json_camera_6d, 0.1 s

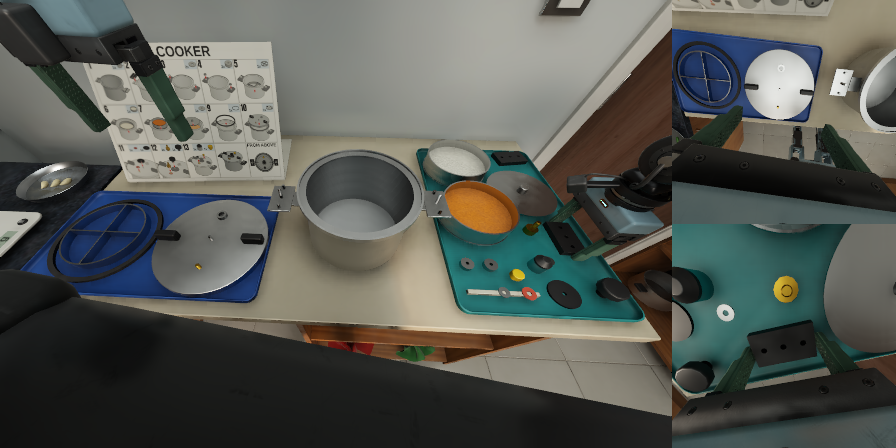R 500 27 484, 1 59 81, 7 -81 59, 83. L -247 -125 281, 0 60 80, 98 14 -11, 110. Base. Camera 421, 0 -60 -80
{"right": {"position": [0.500, 0.027, 0.484], "rotation": [-0.997, -0.053, 0.052, 0.073, -0.806, 0.587], "gripper": 0.083}, "left": {"position": [-0.247, -0.125, 0.281], "rotation": [0.176, -0.789, 0.588, 0.984, 0.141, -0.105], "gripper": 0.110}, "base": [0.000, 0.000, 0.000]}

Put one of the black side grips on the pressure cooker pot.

{"right": {"position": [0.500, 0.027, 0.484], "rotation": [-0.997, -0.053, 0.051, 0.073, -0.807, 0.587], "gripper": 0.069}, "left": {"position": [-0.247, -0.124, 0.281], "rotation": [0.176, -0.789, 0.589, 0.984, 0.141, -0.106], "gripper": 0.110}, "base": [0.000, 0.000, 0.000]}
